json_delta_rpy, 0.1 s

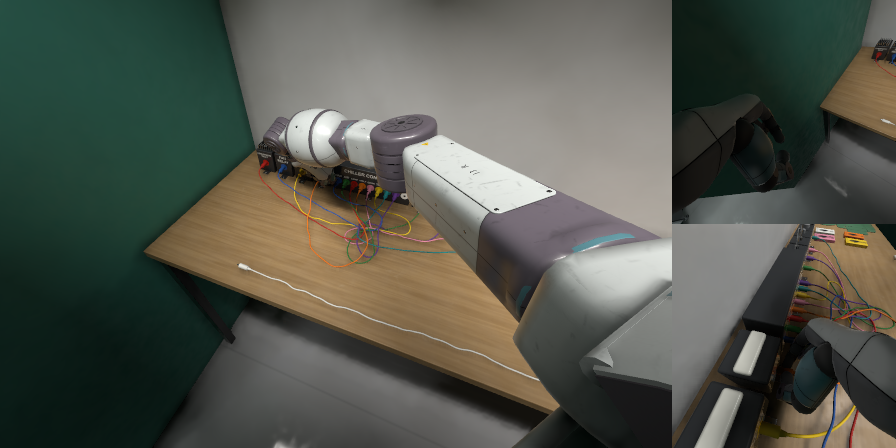R 924 -346 37, 42 -17 -89, -76 -60 -25, 0, tips 23 45 133, 27 71 136, 9 56 79. L 537 421 440, -14 -17 -98, -97 -20 17, 6, tips 24 -40 133, 26 -77 135, 9 -54 93. Base. Head -27 47. Camera 179 -35 656, 61 -31 -73, -45 -89 0

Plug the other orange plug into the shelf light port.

{"right": {"position": {"x": 0.5, "y": -1.3, "z": 0.5}}}
